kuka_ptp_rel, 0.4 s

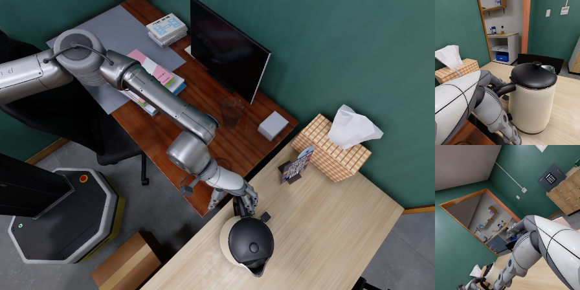R joints 41 30 -14 89 -85 40 -140, 680 -32 375, -9 100 -5, 99 9 11, 104, tips 9 -10 133, 25 112 135, 7 113 135, -11 113 131. L joints 38 87 -51 67 -88 28 -132, 682 646 156, 39 -31 -87, -68 -73 -5, 104, tips 9 10 133, 26 -111 135, 6 -113 135, -11 -113 131. Torso joints 630. Camera 696 566 780, -28 28 -92, 69 72 1

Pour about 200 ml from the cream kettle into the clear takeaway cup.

R: PTP_REL {A1 0.00, A2 -0.02, A3 0.01, A4 -0.08, A5 0.04, A6 0.02, A7 -0.07}
L: PTP_REL {A1 -7.23, A2 1.78, A3 0.57, A4 4.83, A5 -0.15, A6 -14.97, A7 15.17}
L: SET_index({index_x -0.7, index_y -1.2, index_z -0.6})
